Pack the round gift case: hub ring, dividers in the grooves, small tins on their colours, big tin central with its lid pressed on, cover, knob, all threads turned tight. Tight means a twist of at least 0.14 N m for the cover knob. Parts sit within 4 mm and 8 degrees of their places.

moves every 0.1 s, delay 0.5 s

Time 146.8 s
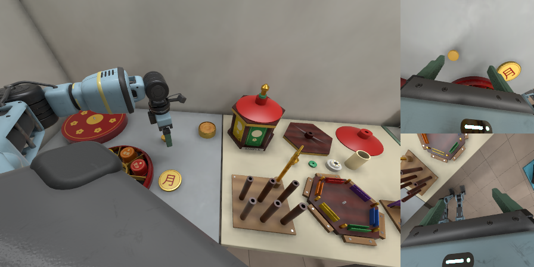C545 R602571249500600500583500444110e630534179 L470621362500600500536500407100e399561326 E534546

L542500521e550495507
L533501518e541495503
L519504512
L508508505
L501508502
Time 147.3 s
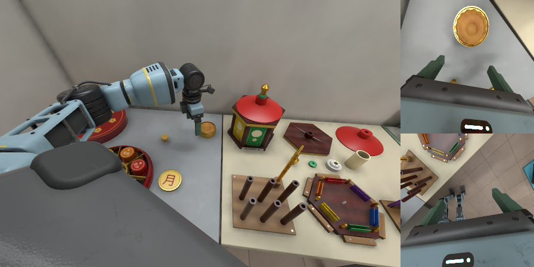C545 R602571249500600500583500444110e630534179 L497621375500600499536499407100e427566336 E534546

L500507500
L500505500
L500504500
hold
hold
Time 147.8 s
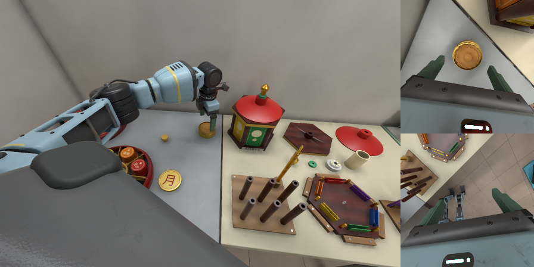C545 R602571249500600500583500444110e630534179 L509624382500600500536500407100e446566338 E534546

hold
L501503500
L502507500
L502512500
L501514500
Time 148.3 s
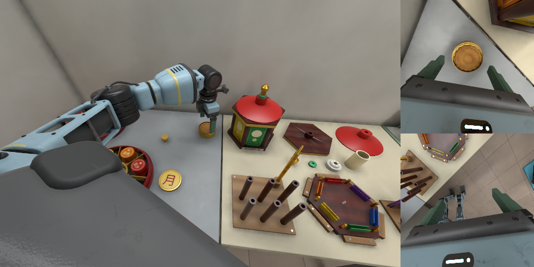C545 R602571249500600500583500444110e630534179 L509626382500600500536500407100e446567337 E534546

L500512500
L500507500
L500503500
hold
hold
L500500500500500500465
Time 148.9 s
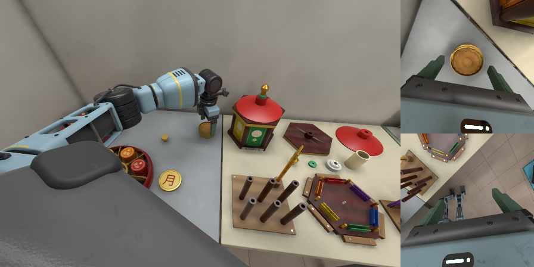C545 R602571249500600500583500444110e630534179 L509631382500600500536500407100e447570337 E534546

hold
hold
hold
hold
hold
hold
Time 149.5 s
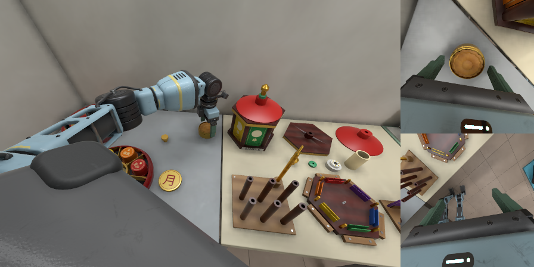C545 R602571249500600500583500444110e630534179 L509632382500600500536500407092e447570337 E534546

hold
L500491500
L500480499
L497469498
L492465495
L480473487
L468486478e457494499
L459496472e446497494
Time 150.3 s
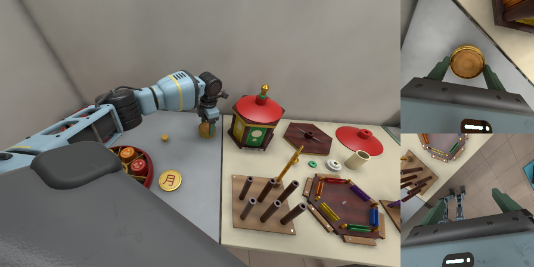C545 R602571249500600500583500444110e630534179 L509631382500600500536500407077e447570337 E534546

L455499470e446498490
L453501468e445497486
L454500468e449493484
L454501467
L454501468
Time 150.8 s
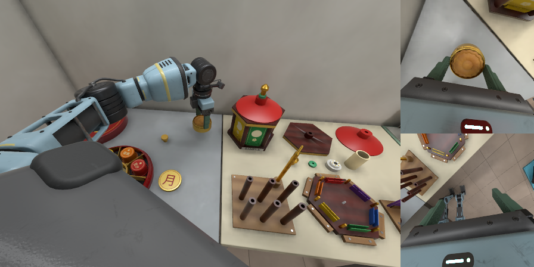C545 R602571249500600500583500444110e630534179 L499617375500600501536501407077e429564337 E534546

L454501468
L454501468
L454500468
L454500469
L454500468
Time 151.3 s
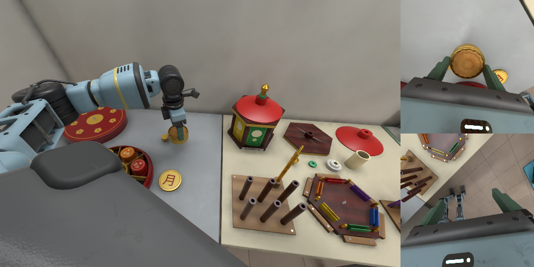C545 R602571249500600500583500444110e630534179 L475617358500600501536500407077e400561327 E534546

L454500468
L455500469e470468454
L455500469
L461500473
L470501479
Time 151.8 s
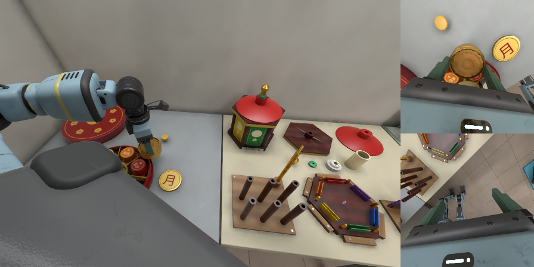C545 R602571249500600500583500444110e630534179 L450617341500600501536500407077e377548308 E534546

L482504487
L491508494
L497509499
L500508501
L501505501
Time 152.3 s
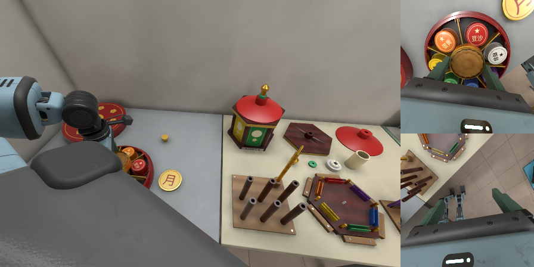C545 R602571249500600500583500444110e630534179 L427618325500600501536500407077e366532286 E534546

L500503500
hold
hold
hold
L500502500
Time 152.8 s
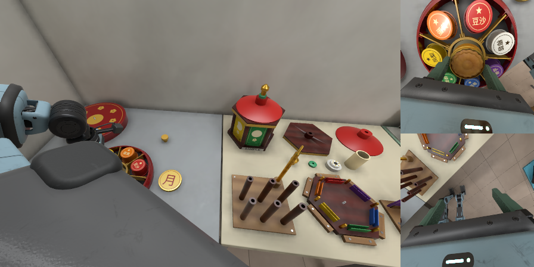C545 R602571249500600500583500444110e630534179 L424622323500600500535500406077e366531285 E534546

L500505501
L500509501
L500511500
L500511500
L500509500
L500506500
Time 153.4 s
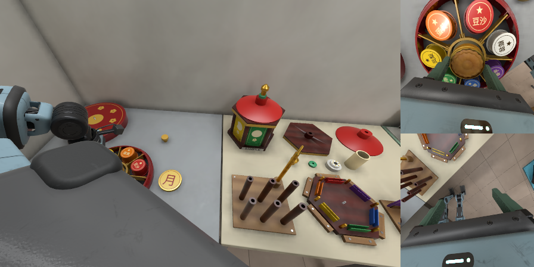C545 R602571249500600500583500444110e630534179 L423623323500600500535500406077e366532285 E534546

L500504500
hold
L500502500500500500519
hold
hold
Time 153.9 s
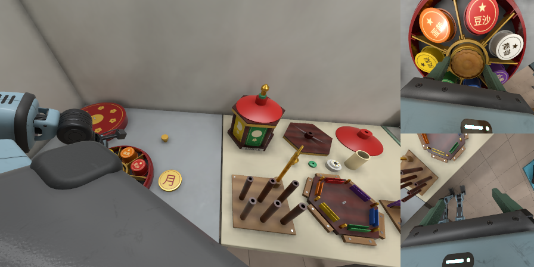C545 R602571249500600500583500444110e630534179 L423628323500600500535500406077e367533288 E534546

hold
hold
hold
L500493500
L501486500500500500506
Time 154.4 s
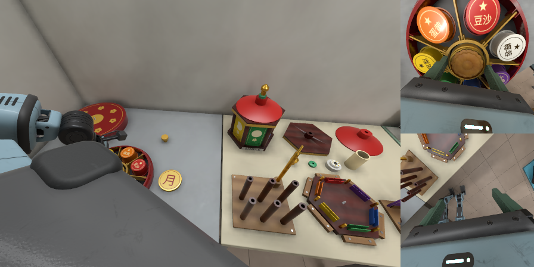C545 R602571249500600500583500444110e630534179 L423629323500600500535500406096e367534289 E534546

L506487501
L514492503
L528496505
L541499506
L548500505
L550500502
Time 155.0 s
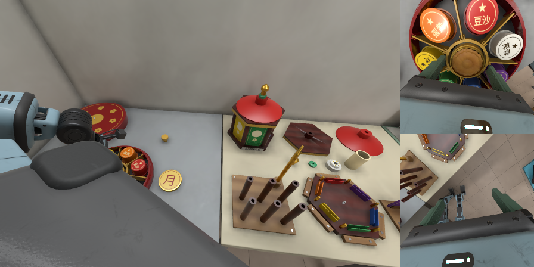C545 R602571249500600500583500444110e630534179 L424626323500600500535500406102e367533288 E534546

L551500499
L550500496
L549500493e536529535
L546500491
L537502491501500500500
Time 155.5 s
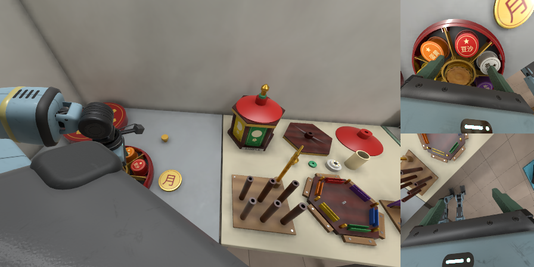C545 R602571249500600500583500444110e630534179 L440624325500600500536500407102e372542300 E534546

L526505492
L514511495
L505516498
L501516500
L500514500
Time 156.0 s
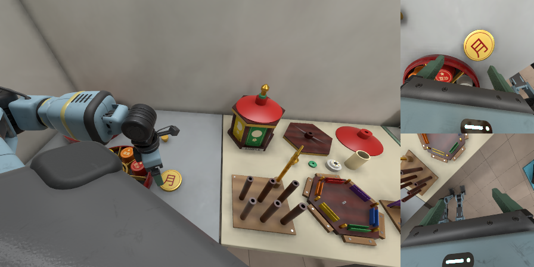C545 R602571249500600500583500444110e630534179 L469624322500600500536500407102e394561322 E534546

L500509500
L500506500
hold
hold
hold
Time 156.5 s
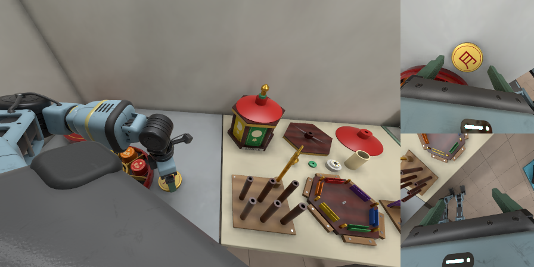C545 R602571249500600500583500444110e630534179 L474631320500600500536500407102e398566324 E534546

L500503500
L500506500
L500510500
L500511500
L500509500
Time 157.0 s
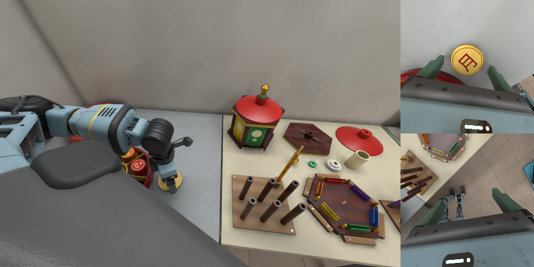C545 R602571249500600500583500444110e630534179 L474633320500600500536500407102e398567324 E534546

L500506500
hold
hold
hold
L500501500500500500469
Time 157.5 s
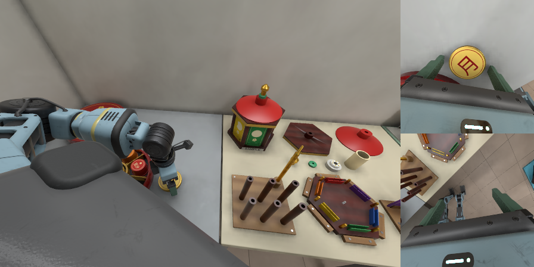C545 R602571249500600500583500444110e630534179 L474638320500600500536500407102e398568324 E534546

hold
hold
hold
hold
L500500501
hold
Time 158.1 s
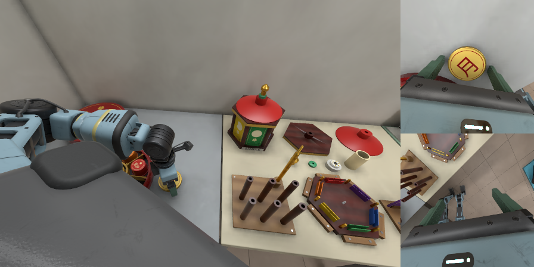C545 R602571249500600500583500444110e630534179 L474639320500600500536500407085e398569324 E534546

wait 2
L500492500
L500481500
L498470500
L494466501
L482471505
L469483508
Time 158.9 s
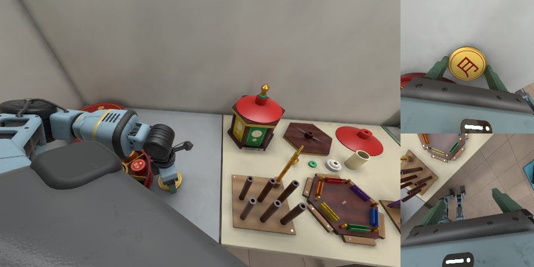C545 R602571249500600500583500444110e630534179 L474639320500600500536500407082e399569324 E534546

L457492510
L449498509
L447500506
L447500503
L447500499e471468455
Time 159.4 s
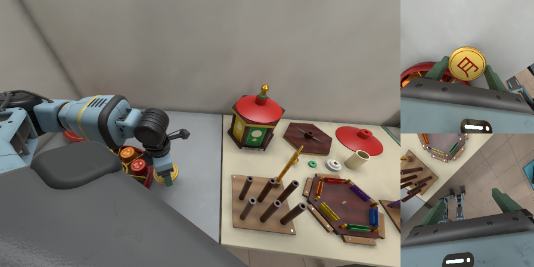C545 R602571249500600500583500444110e629534179 L469624322500600500535500407082e390559320 E534546

L448500497e478471456
L456501495
L466502494499499501500
L480504496
L492505499
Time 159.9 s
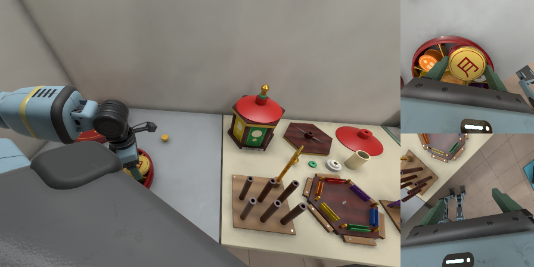C545 R602571249500600500583500444110e630534179 L442622325500600501535500406082e371541298 E534546

L497506500
L500505500
L500504500
L500502500
L500501500
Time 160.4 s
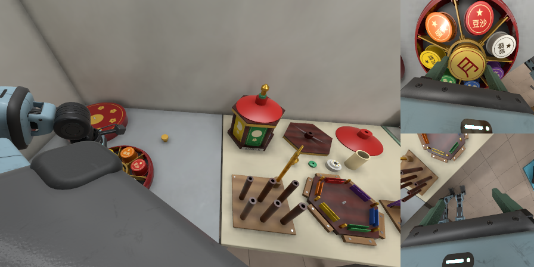C545 R602571249500600500583500444110e630534179 L424623323500600500536500407082e366532286 E534546

hold
hold
L500502500
L501504500
L501506500
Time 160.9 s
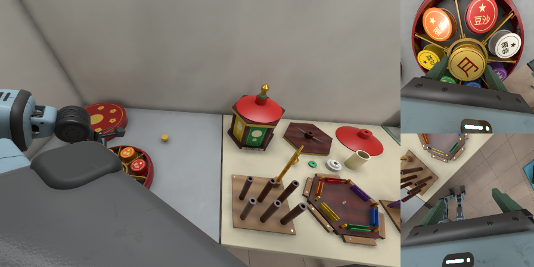C545 R602571249500600500583500444110e630534179 L423625323500600500536500407082e367533287 E534546

L500506500
L500505500
L501504500
L500504500
hold
hold
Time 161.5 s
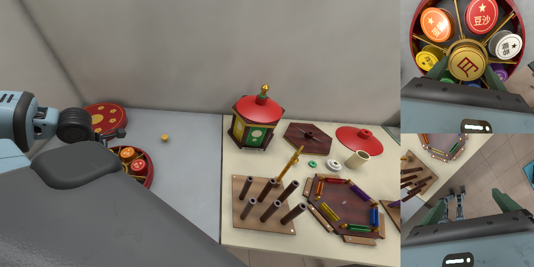C545 R602571249500600500583500444110e630534179 L423627323500600500536500407082e367533288 E534546

L500501500500501500514
hold
L500501500500500500500
hold
hold
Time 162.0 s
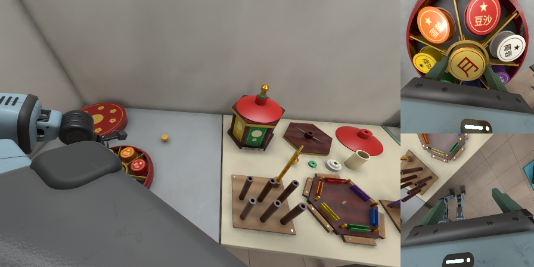C545 R602571249500600500583500444110e629534179 L423629323500600500536500407082e367534289 E534546

hold
L500497500
L500493500
L500490500
L500491500
L500495500
hold
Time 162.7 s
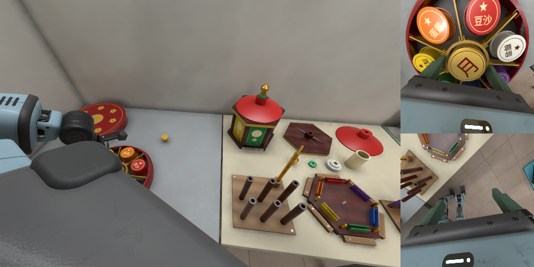C545 R602571249500600500583500444110e630534179 L423629323500600500536500407096e367534289 E534546

hold
L500500500500500500460
L500500500500500500460
L500500500500500500460
L500500500500500500473
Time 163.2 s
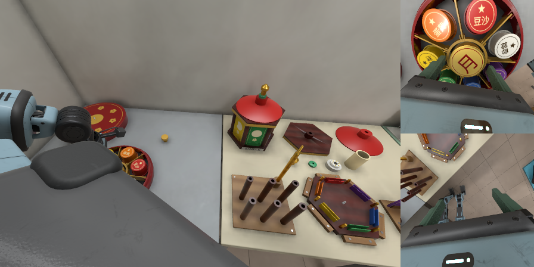C545 R602571249500600500583500444110e630534179 L423625323500600500536500407096e367533287 E534546

hold
hold
hold
L500503500
L500506500
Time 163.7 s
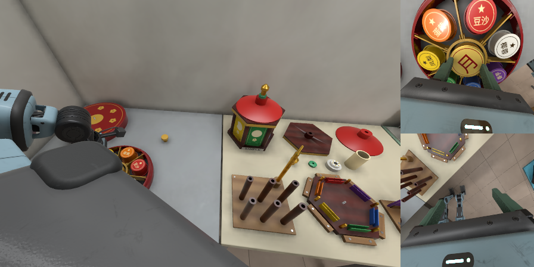C545 R602571249500600500583500444110e630534179 L423625323500600500536500407050e367533287 E534546

L500509500
L500511500
L499514500
L500515500
L500516500
hold
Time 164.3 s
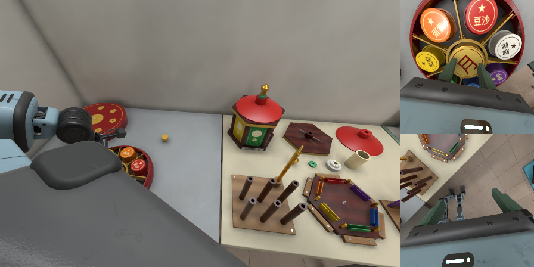C545 R602571249500600500583500444110e629534179 L423627323500600500536500407049e367533288 E534546

hold
L500507500
L499498501500500500480e498501496
L498487503e496498491
L496477506
L488481517
L480492530
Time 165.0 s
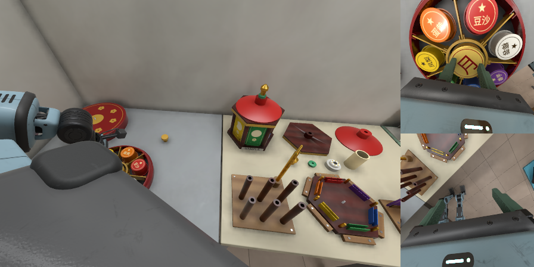C545 R602571249500600500583500444110e629535180 L423627324500600500536500407049e367533289 E534546

L475498539
L472500543
L471500544500500499500e503510511
L471500544e503513512
L471500544
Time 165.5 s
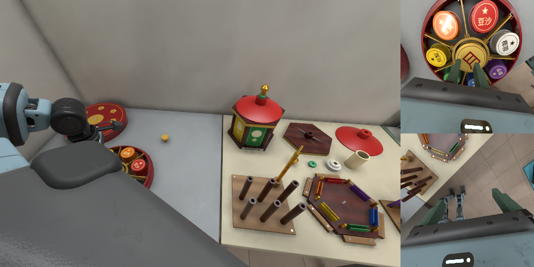C545 R602571249500600500583500444110e629534180 L420620329500600500536501407029e366532285 E534546

L471500544
L471500544
L471500544
L471500545
L471500544
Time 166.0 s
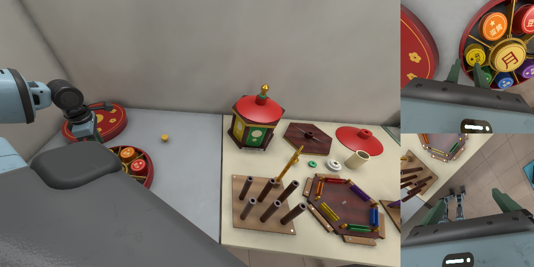C545 R602571249500600500583500444110e630534179 L404620352501600500536500407029e368536291 E534546

L473500543
L474500541
L477500534
L482501527
L489503517
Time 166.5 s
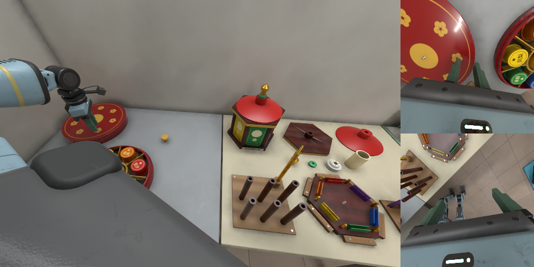C545 R602571249500600500583500444110e630534179 L390620373501600500536500407029e373543301 E534546

L495505508
L498505502
L500505500
L500504500
L500503501
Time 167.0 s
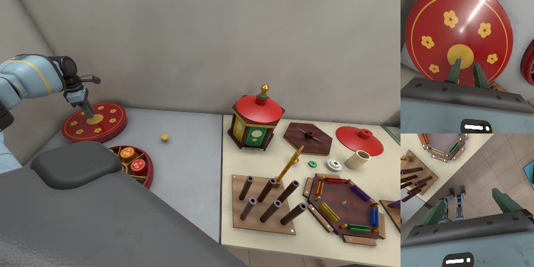C545 R602571249500600500583500444110e630534179 L377620393501600500536499407029e387555318 E534546

hold
hold
hold
L499502500
L498506501
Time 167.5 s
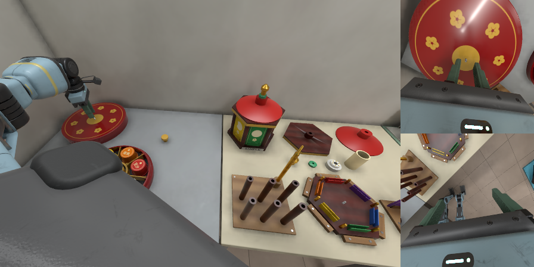C545 R602571249500600500583500444110e630534179 L376622394500600500536500407029e389556319 E534546

L499511502
L499513502
L500511501
L500507500
L500503500
hold
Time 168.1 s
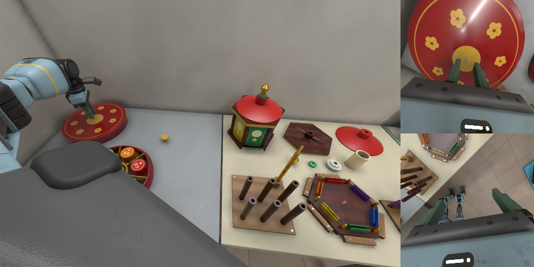C545 R602571249500600500583500444110e630534179 L376624395500600500536500407029e390557320 E534546

hold
L500500500500500500470
hold
hold
hold
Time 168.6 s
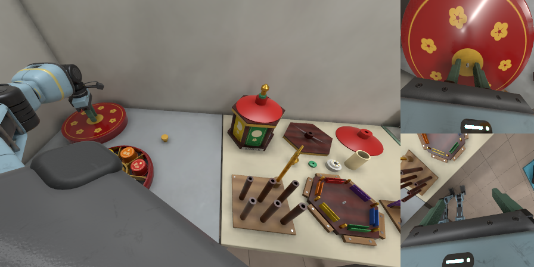C545 R602571249500600500583500444110e630534179 L376629395500600500536500407029e391559321 E534546

hold
hold
hold
hold
L500492500
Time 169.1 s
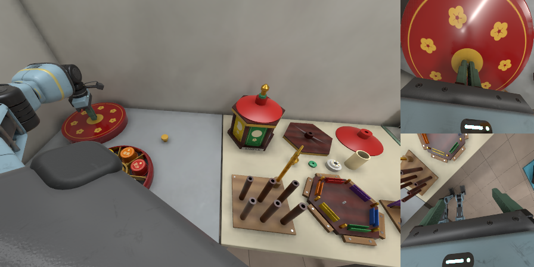C545 R602571249500600500583500444110e630534179 L376629395500600500536500407005e391559321 E534546

L500482500
L500470500
L500464498
L505471492
L510482484500499500500
L516493474
L521498467500499500500
L525500461499498500500
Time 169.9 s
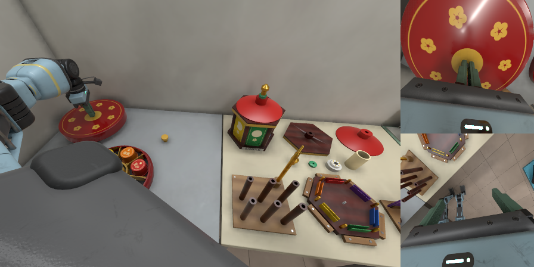C545 R602571249500600500583500444110e630534179 L376620395500600500536500407005e388555319 E534546

L528499457499497499500e478482469
L530500455
L530500454500498499500
L530500454499498500500
L530499455499497500500
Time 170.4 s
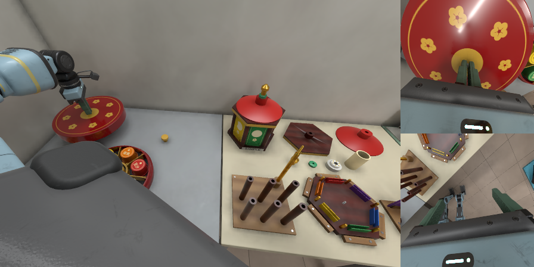C545 R602571249500600500583500444110e630534179 L382613385499600501537501407005e378548308 E534546

L530500455
L529500455500498499500e493491480
L530500455500498499500
L530499456500498499500
L528500457499498500500
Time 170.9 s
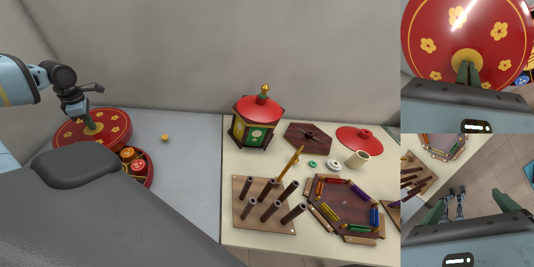C545 R602571249500600500583500444110e630534179 L400613359499600500542501409005e368536290 E534546

L527500460499498500500
L521500469500498500500
L513500481e499501497
L507503490
L503507497
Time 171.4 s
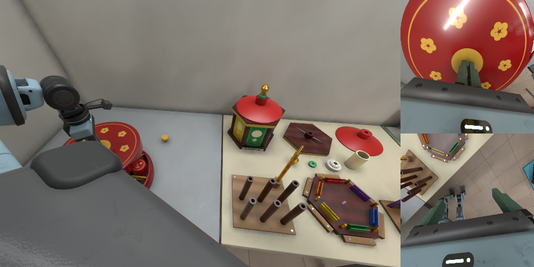C545 R602571249500600500583500444110e630534179 L415613335500600501545501411005e365532282 E534546

L501509499
L500509500
L500506500
L500503500
L500501500
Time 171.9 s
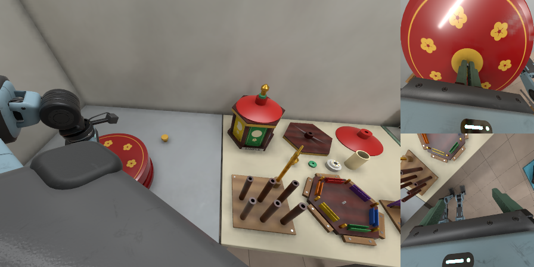C545 R602571249500600500583500444110e630534179 L423614323500600501547501412005e365531281 E534546

hold
L500500500
hold
hold
L500501501
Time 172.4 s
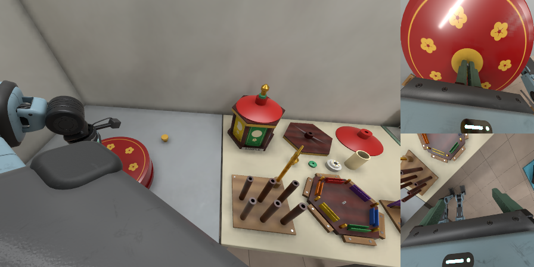C545 R602571249500600500583500444110e630534179 L424618323500600500547500412005e365532283 E534546

L500503501
L500506500500499500500
L500508500
L500508500
L500507500
L500505500
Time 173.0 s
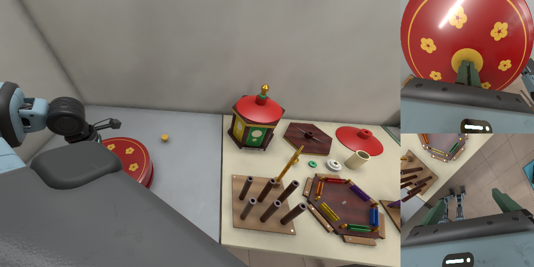C545 R602571249500600500583500444110e630534179 L423619323500600500547500412005e365532283 E534546

L500503500
hold
L500501500
hold
hold
